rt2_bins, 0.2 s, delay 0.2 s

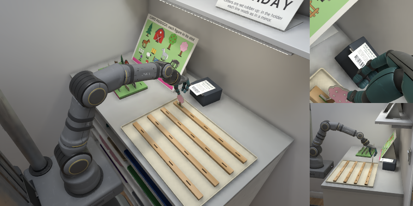R 597 51 109, 9 0 -100, 100 -2 9, 15, tips 12 26 105, 18 53 105, 3 53 106. Base. Camera 36 -516 769, 43 59 -68, 80 -59 -1

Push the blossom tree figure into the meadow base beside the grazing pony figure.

0 128 128 114 128 128 128 208 128 128 128 128 128 128 128 128 128 128 128 128
